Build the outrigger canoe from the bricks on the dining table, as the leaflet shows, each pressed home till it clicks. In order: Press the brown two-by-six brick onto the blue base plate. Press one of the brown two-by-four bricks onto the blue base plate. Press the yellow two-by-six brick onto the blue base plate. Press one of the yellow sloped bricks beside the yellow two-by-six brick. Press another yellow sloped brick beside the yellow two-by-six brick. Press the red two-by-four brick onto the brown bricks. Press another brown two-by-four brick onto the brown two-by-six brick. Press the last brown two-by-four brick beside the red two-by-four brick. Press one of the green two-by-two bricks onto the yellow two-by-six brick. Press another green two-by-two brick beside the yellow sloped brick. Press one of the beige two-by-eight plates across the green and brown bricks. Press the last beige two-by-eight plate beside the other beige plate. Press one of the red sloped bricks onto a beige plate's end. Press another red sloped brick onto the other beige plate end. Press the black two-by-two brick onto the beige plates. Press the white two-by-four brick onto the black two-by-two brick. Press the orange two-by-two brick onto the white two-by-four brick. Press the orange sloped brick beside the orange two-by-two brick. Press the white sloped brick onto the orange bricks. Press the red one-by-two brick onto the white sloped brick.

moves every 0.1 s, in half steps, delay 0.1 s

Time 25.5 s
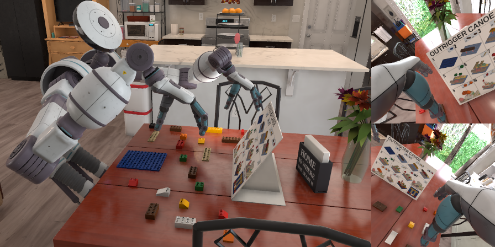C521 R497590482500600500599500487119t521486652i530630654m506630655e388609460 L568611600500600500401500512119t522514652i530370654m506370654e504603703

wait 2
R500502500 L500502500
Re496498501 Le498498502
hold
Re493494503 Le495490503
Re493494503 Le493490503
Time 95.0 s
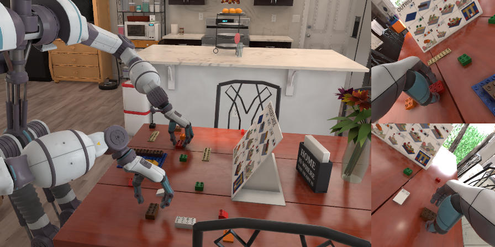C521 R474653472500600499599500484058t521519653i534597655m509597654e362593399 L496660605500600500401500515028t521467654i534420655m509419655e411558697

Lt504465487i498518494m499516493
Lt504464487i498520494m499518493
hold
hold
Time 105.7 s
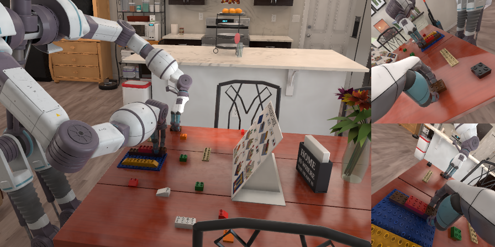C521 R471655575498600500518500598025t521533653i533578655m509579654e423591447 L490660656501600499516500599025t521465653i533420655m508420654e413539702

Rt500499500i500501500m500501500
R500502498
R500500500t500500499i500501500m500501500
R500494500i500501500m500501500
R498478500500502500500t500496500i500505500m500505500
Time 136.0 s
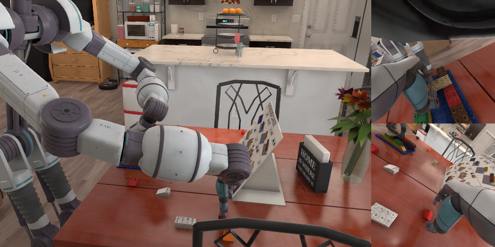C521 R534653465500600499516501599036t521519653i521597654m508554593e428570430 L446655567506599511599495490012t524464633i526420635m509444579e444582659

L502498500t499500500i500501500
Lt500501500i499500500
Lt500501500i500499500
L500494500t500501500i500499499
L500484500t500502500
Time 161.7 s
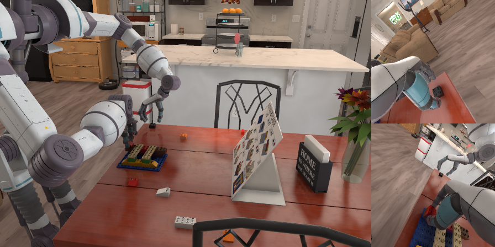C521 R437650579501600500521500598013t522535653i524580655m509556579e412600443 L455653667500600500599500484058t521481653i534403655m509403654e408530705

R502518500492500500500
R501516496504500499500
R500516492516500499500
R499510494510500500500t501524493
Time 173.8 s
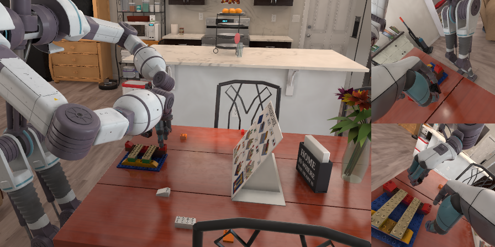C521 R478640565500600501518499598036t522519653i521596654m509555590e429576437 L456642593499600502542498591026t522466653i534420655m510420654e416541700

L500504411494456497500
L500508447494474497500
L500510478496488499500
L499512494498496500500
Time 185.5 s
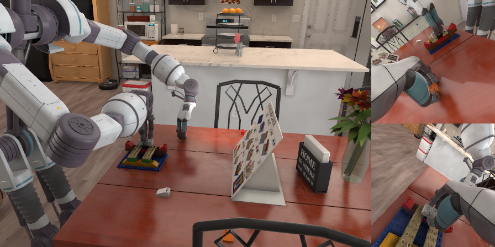C521 R457645576500600500517501599025t522534653i534579654m509579654e426585442 L499660630500600500516500599026t522465652i533419654m509420654e421550695

R498504498498500500500 Li498517495m499518493
R500504500494500501500m499483493
R500504500t504533488
Lt503467488m498517493
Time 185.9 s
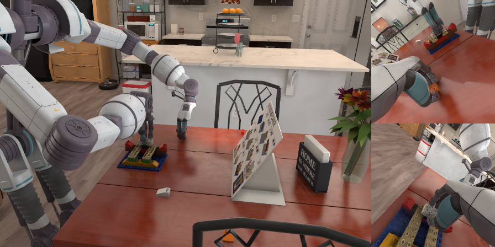C521 R457645576500600502517498599025t522535653i534580654m509580654e425586441 L499660630500600500516500599025t522465652i533419654m510420654e421550695

Rt503532489i498484495m499484493 Lt503469489i498516495
Lt503470490i498515495m498516494
Rt501516496i499492498m500492497 Lt503471490m499515494
R500502500t500501500i499500500m500499500 Lt503472491
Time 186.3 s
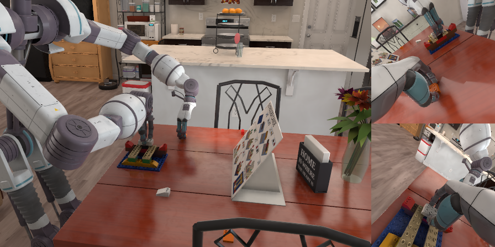C521 R457645576500600501517499599025t522535653i534580654m509580654e425586441 L499660630500600500516500599025t522465653i533419654m509420654e421550695

R500500500t500499500i500501500m500501500 Li498514496
hold
R500494500t500500499i500501500m500501500 L496482491
R500478500m500501500 L484448477
R496460489t500496500i500505500m500505500 L466420453
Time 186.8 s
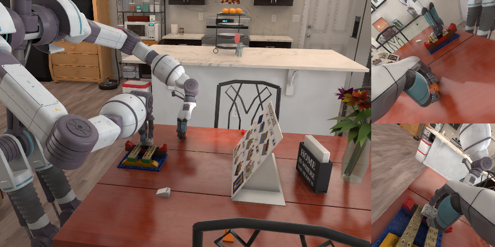C521 R457645576500600501517499599030t522532653i534582654m509582655e425585441 L499659629500600500516500599026t522465653i533419654m509420654e421549695

R489446472t500492501i500508500m500509500 L441416422
R476446441t500489501i500511500m500511500 L423426398
R467450404t500490500i500511500m500511500e468458409 L416436385498502502500
R458464374i500507500 L413448380
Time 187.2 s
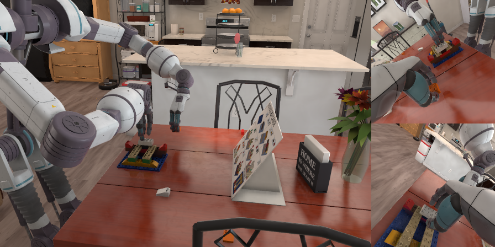C521 R456636573500600501517499599041t522527653i534588655m509589655e425581435 L491645618500600500516499599026t522465653i533419654m509420654e416540700

R455478359498500502500m500503500 L413462378
R450490354 L414478380500502502500e518514489
R450498354 L419490387
R450506354 L434500408498502502500
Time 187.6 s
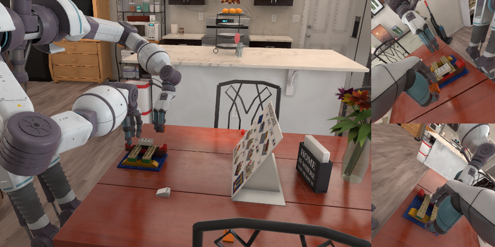C521 R445629544501600501517499599057t521519653i534597655m509597655e410573411 L471635591500600501517499599026t522465653i533419654m509420654e417540699

R448516354e375446393 L451508436
R449526356 L472512466
R452532363 L488510486
R460542387497500504500 L498508498
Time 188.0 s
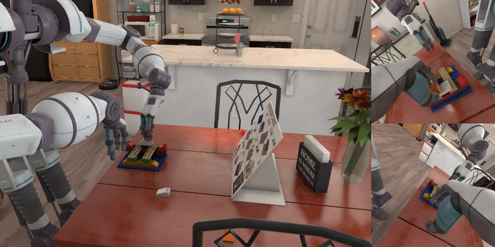C521 R435631515501600501517499599057t521519653i534597655m509597655e384563389 L460636577499600500518500598026t522465653i533419654m509420654e421545696

R472546420
R486540455
R495522481
hold
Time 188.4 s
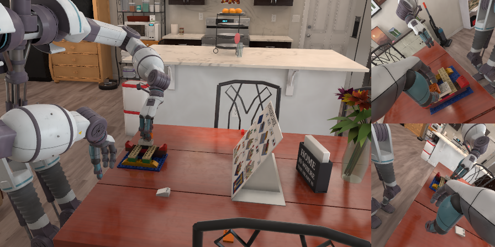C521 R428639497500600500517500599057t521519653i534597655m509597655e367558381 L460637577499600500518500598026t522465653i533419654m509420654e421546696

hold
hold
hold
hold
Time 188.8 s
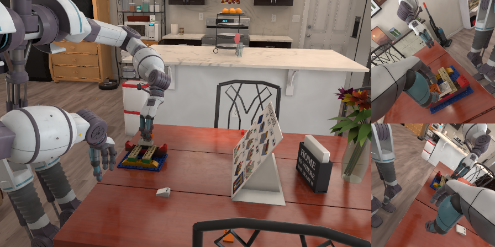C521 R428640497499600499517501599057t521519653i534597655m509597655e367558381 L460637577499600500518500598026t522465653i533419654m509420654e421546696

hold
L500504502
L499508504500502502500
L500508502
L500508498
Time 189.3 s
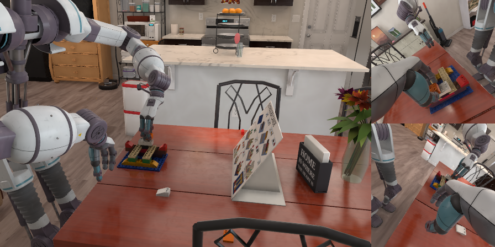C521 R428640497499600499517501599057t521519653i534597655m509597655e367558381 L460637577499600500518501598026t522465653i533419654m509420654e421546696

L501506494
L501508494
L501512496502500498500t502471490i499515495
L500516500
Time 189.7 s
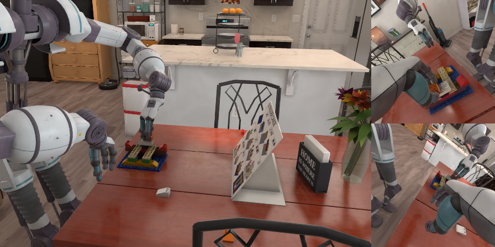C521 R428640497499600499517501599057t521519653i534597655m509597655e367558381 L460638576498600499519501598026t522465653i533419654m509420654e421547696

L500518500506500499500
L500518500506500499500t503469489m499516494
L499518504498500502500t503467488i498515495
L500516508487500504500t504465487i497516495m498517493
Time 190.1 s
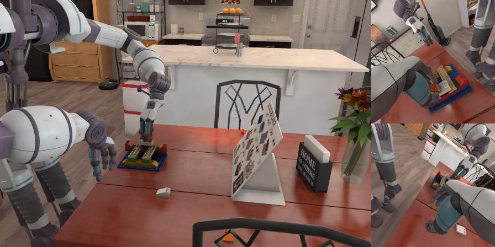C521 R428640497499600499517501599057t521519653i534597655m509597655e367558381 L460640576499600502519498598025t522466653i534420654m509420654e422549695

L501510506491500502500
L500504502502500500500
L500504500
hold
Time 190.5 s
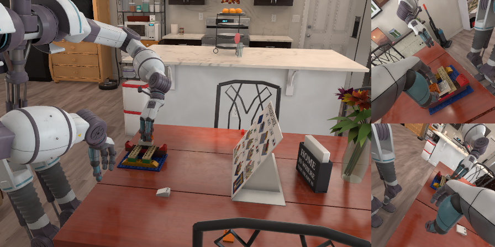C521 R428640497499600499517501599057t521519653i534597655m509597655e367558381 L460639576499600499519502598025t521465652i533419654m508420654e421548696

hold
hold
L500502502t502482496i499509498m500509497
Lt501500500i500501500m500501500
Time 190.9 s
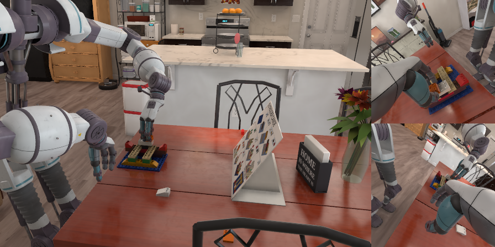C521 R428640497499600499517501599057t521519653i534597655m509597655e367558381 L460639576498600499519501598025t521465652i533419654m508420654e421548695

L500500500t500501500i500499500m500499500
hold
L502490502t500500499i500499500m500499500
L500478502500498500500i500499500
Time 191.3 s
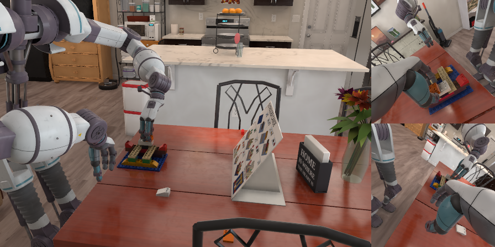C521 R428640497499600499517501599057t521519653i534597655m509597655e367558381 L460639576498600500519501598030t521468653i533418654m509418654e421548695

L499466504500490498500t500504500i500495500m500495500
L495462505500480500500t500508501i500491500m500491500
L492468513500462500500i500493500
L487478518502446500500
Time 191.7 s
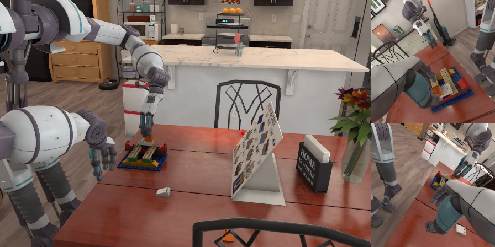C521 R428640497499600499517501599057t521519653i534597655m509597655e367558381 L460632577499600500509501600041t521473653i533411655m509411655e419544698

L486488520502440498500
L487494518500442498500
L489500516498444498500
L489504516500446498500
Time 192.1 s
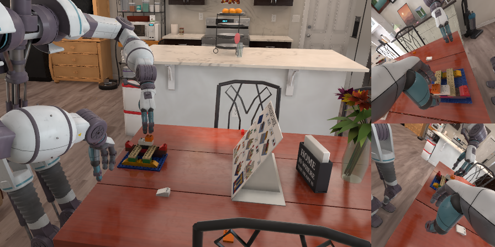C521 R428640497499600499517501599057t521519653i534597655m509597655e367558381 L457630581499600501469499595046t521475653i533409655m509409655e412534703

L490508512500454498500
L494514509500470498500
L497520504500486500500
L500522500500496500500
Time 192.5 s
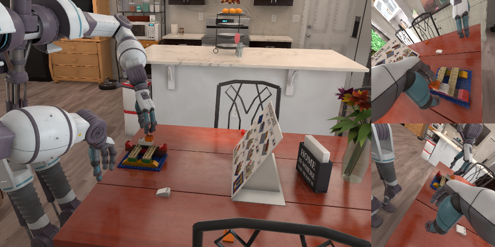C521 R428640497499600500517501599057t521519653i534597655m509597655e367558381 L456632583500600500445500584046t521475653i533409655m509409655e408531705

L500522500
L500518502
L499518504i501499500m501499500
hold
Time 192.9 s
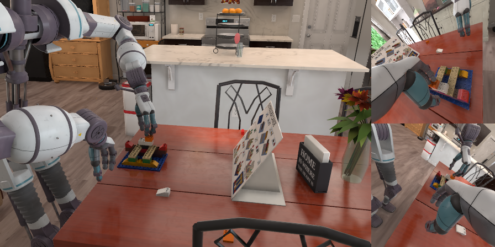C521 R428640497499600499517501599057t521519653i534597655m509597655e367558381 L456634583500600499444501583045t521475653i533410654m508410654e408533704

L499514504i501498501
L499508504m500498501
L498498502
L500486502i500498501m500498501
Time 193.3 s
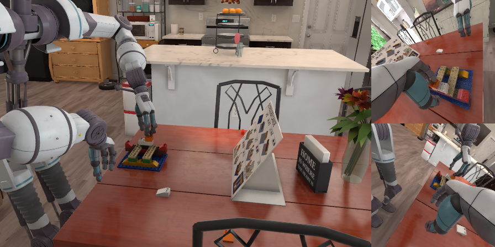C521 R428640497499600499517501599057t521519653i534597655m509597655e367558381 L456634583500600499444501583046t521476653i534409654m509409654e408532704

L507476497m500499501
L520472492m500501500
L527478487i500501499
L525486488
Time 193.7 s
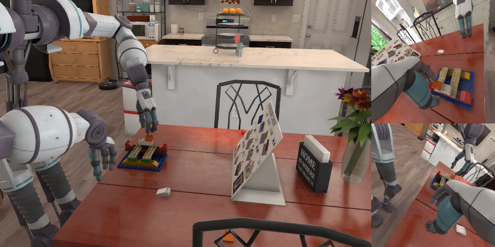C521 R428640497499600499517501599057t521519653i534597655m509597655e367558381 L458630582500600500444500583047t521476653i534408655m509408655e409532704

L518492493i500501500
hold
hold
L500500500
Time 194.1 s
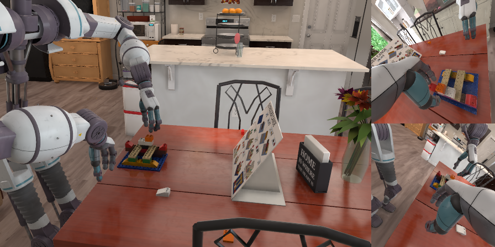C521 R428640497499600499517501599057t521519653i534597655m509597655e367558381 L461629581500600500444499583047t521476653i534409655m509409655e410534703

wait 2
L500500500
L509494496t500502500i500497500m500497500
L533480486t500506500i500494500m500494500
L547468476
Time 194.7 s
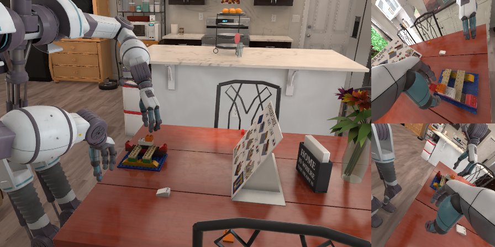C521 R428640497499600499517501599057t521519653i534597655m509597655e367558381 L461629581500600500444500583047t521476653i534409655m509409655e410534703

L532470469
L505480471
L483490481
L477496492
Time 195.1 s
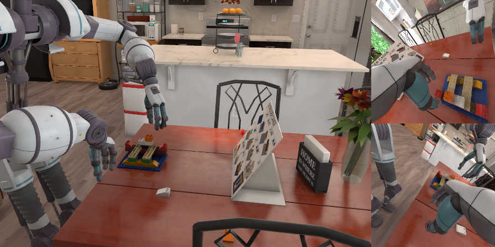C521 R428640497499600499517501599057t521519653i534597655m509597655e367558381 L468623576499600500444499583058t521481653i534403655m509403655e415539701

L484500499
hold
hold
hold
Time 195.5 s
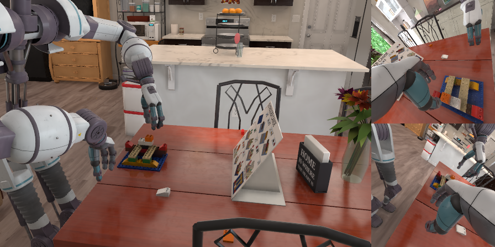C521 R428640497499600499517501599057t521519653i534597655m509597655e367558381 L465622574500600500444500583058t521481653i534403655m509403655e414539701

hold
Li500499500
Lt500506501i498492501m499510495
Lt500517502i494481502m498531478
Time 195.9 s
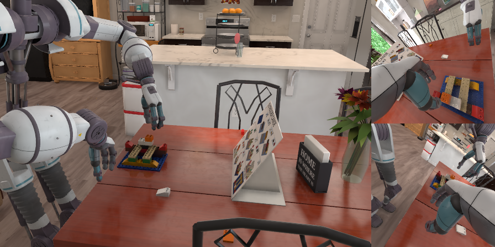C521 R428640497499600499517501599057t521519653i534597655m509597655e367558381 L465622574500600500444500583058t521481653i534403655m509403655e414539701

Lt500526500i493473499m498536460
Lt501523499i491478497m500530447
Lt501516497i493487496m501514465
hold
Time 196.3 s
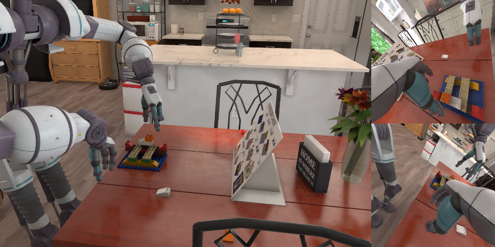C521 R428640497499600499517501599057t521519653i534597655m509597655e367558381 L465622574500600500444500583077t521506654i526376655m507441613e414539701

Lt500503499m501500493
hold
hold
hold
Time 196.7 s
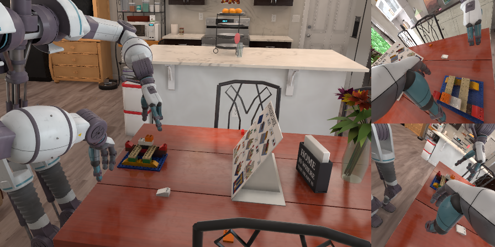C521 R428640497499600499517501599057t521519653i534597655m509597655e367558381 L465622574500600500444500583085t522513652i522371653m508445594e414539701

hold
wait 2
L509502483500498500500t500493501i500509502e516512493
L519502463500494500500t500490501i500512502
L540504428500488500500t500488501i500514501
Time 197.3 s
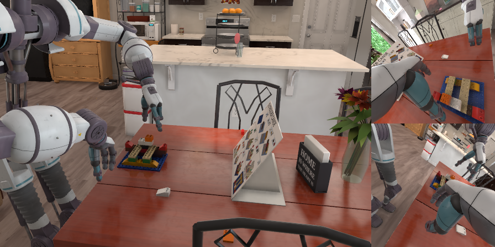C521 R428640497499600499517501599057t521519653i534597655m509597655e367558381 L466623573500600500443500582079t522510653i522376654m509445593e415539700

L555508400500482500500t500489500i500511500
L565510380500478498500t500489500i500510500
L569510370500476498500t500489500i500510500
L572512367500476498500t500489500i500511500e591610371
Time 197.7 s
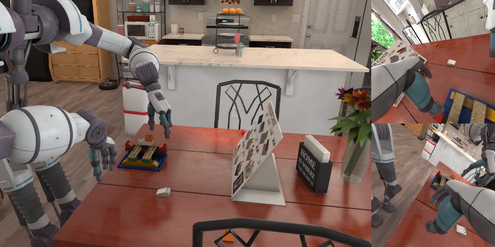C521 R428640497499600499517501599057t521519653i534597655m509597655e367558381 L477624553499600500433499574057t522495653i522391655m509445593e429559687

L572514367500476498500t500489500i500505500
L571518369501476496500t500496500i500505500
L571520369501476496500t500496500i500504500
L571524369500478498500t500497500e558562350
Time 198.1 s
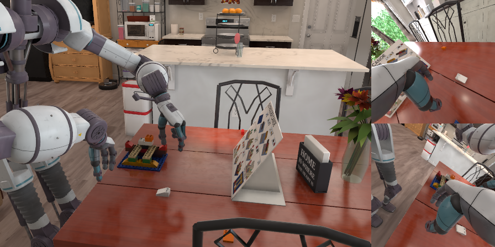C521 R428640497499600499517501599057t521519653i534597655m509597655e367558381 L491628526499600500422499562042t522485653i522400655m509445593e446579659

L572524367500478498500t499500500i499500500e553548349
L569528368501476496500t500492500i501509500m500501499e543540347
L569528368501476496500t500499500i500501500m500501500e533534345
L571530369501476496500t500496500i500504500e527526344
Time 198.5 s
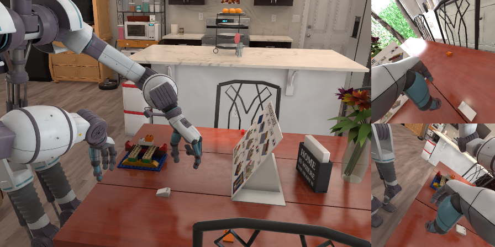C521 R428640497499600499517501599057t521519653i534597655m509597655e367558381 L505633499498600500413498549035t522481653i522406655m509446592e457589629

L571532369499476496500t500502500i499496500m500500501e521516343
L571534369499476496500t500501500e513506342
L571534369499476496500e506496338
L571536369499476496500e501486333
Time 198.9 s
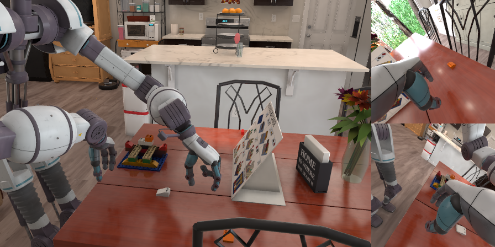C521 R428640497499600499517501599057t521519653i534597655m509597655e367558381 L519639473498600501406498534036t521481653i521403655m509446593e461593597

L569538370499478496500
L562538385499480496500
L551536404499482496500e488458366
L534538439499488496500e498458412
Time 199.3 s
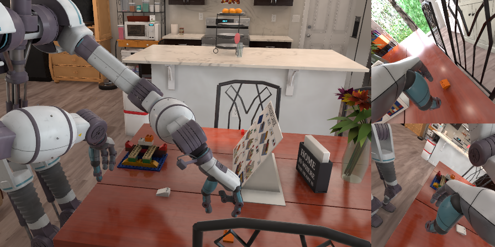C521 R428640497499600499517501599057t521519653i534597655m509597655e367558381 L532647448498600501402498519037t521481653i521403655m509446593e460588563

L520534469e505468454
L509526494499498496500e506482487
L504514501e508488500
hold
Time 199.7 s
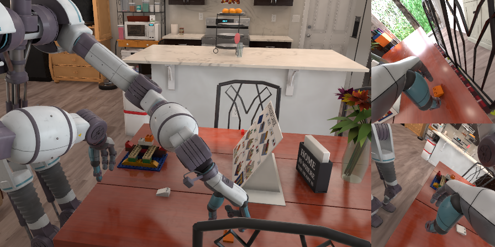C521 R428640497499600499517501599057t521519653i534597655m509597655e367558381 L535653442500600501401499515037t522481653i521403655m509446593e460581550

hold
hold
hold
hold
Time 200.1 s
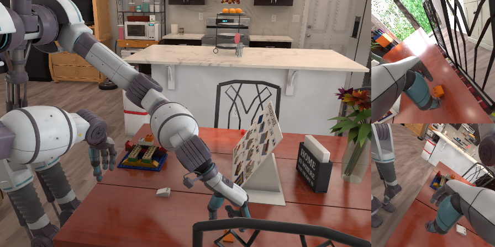C521 R428640497499600499517501599057t521519653i534597655m509597655e367558381 L536653442500600500401500515037t522481653i521403655m509446593e461580550

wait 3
L498516498t500496500i500504500e503494496
L498532498t500493500i501507500e503490493
L500538498t500490500i501510500e502490490
L502528498t500489500i501511500e500492492
